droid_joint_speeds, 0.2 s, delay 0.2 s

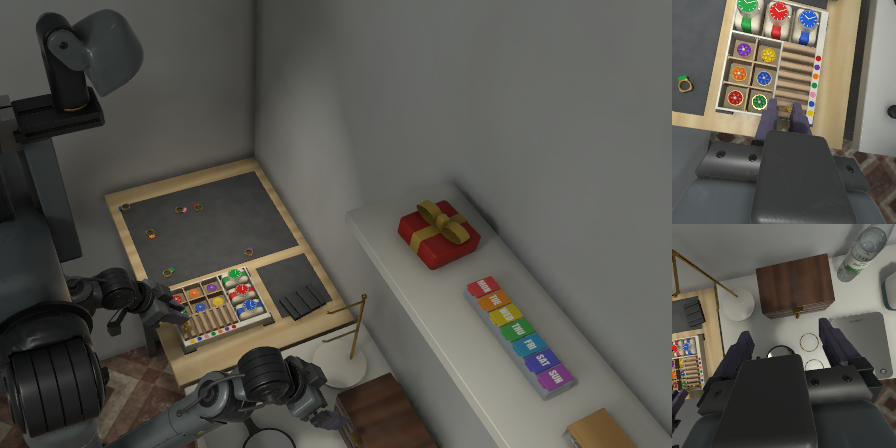R joints -7 -5 6 138 2 -95 -10, 440 -270 283, 59 0 -81, 0 -100 0, 94. L joints -25 26 -48 123 54 -49 -1, 300 153 70, 61 2 -79, 0 -100 -2, 21. Torso joints 538. Base. Camera 86 -762 1382, 38 57 -73, 88 -46 10

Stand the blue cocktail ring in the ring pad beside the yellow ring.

[0.01, -0.01, 0.02, 0.00, 0.00, -0.01, -0.03, 0.00, -0.59, -0.33, 1.48, 0.19, -1.79, -0.66, 1.37, 0.72, 0.000, 0.000, 0.000, 0.00]
